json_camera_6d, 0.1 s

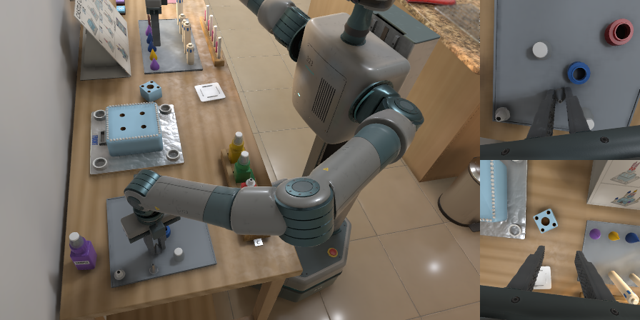R -292 -429 1262, -9 65 75, -20 -75 63, 56. L -222 231 961, -9 65 76, 83 -37 41, 19. Base. Camera 1767, 9 -65 -75
{"right": {"position": [-0.292, -0.429, 1.262], "rotation": [-0.976, 0.091, -0.198, -0.197, -0.754, 0.627], "gripper": 0.056}, "left": {"position": [-0.222, 0.231, 0.961], "rotation": [-0.546, -0.668, 0.506, 0.833, -0.369, 0.412], "gripper": 0.019}, "base": [0.000, 0.000, 0.000]}

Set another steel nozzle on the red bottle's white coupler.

{"right": {"position": [-0.292, -0.429, 1.262], "rotation": [-0.976, 0.091, -0.198, -0.197, -0.754, 0.626], "gripper": 0.056}, "left": {"position": [-0.216, 0.204, 0.932], "rotation": [-0.567, -0.657, 0.496, 0.818, -0.384, 0.427], "gripper": 0.000}, "base": [0.000, 0.000, 0.000]}
